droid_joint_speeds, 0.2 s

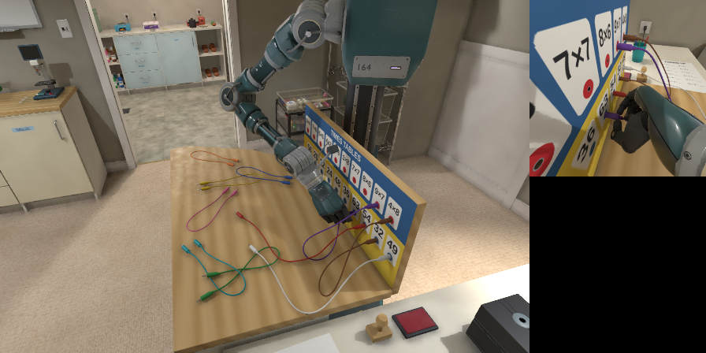R joints -15 49 -46 118 36 -23 28, 225 -17 76, -25 51 -82, 89 45 1, 1, tips 16 35 107, 18 60 108, 6 43 73, -10 40 65, -22 39 58. Torso joints 858. Base. Camera 964 -50 689, -80 -24 -55, -26 96 -4

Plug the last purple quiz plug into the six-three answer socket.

[0.00, 0.00, 0.00, 0.00, 0.01, 0.00, 0.00, 0.98, 0.006, 0.001, -0.001, 0.000, 0.000, 0.000, 0.000, 0.000, 0.000, 0.001, -0.003, 0.005, 0.005, 0.000, 0.002, 0.000, 0.001, -0.002, 0.00]
